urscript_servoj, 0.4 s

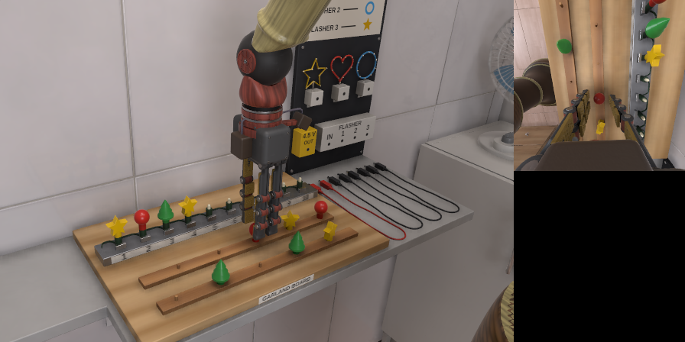R joints -25 23 28 96 0 33 -78, 529 236 72, -1 0 -100, 98 22 -1, 40. Torso joints 251. Camera -124 525 518, 82 -36 -45, -38 -92 5
servoj([-0.4394, 0.4064, 0.4825, 1.6765, 0.0018, 0.5773, -1.3552])
rq_move(177)
set_torso([0.251])

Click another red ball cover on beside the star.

servoj([-0.4379, 0.4215, 0.4979, 1.6750, 0.0021, 0.5430, -1.3569])
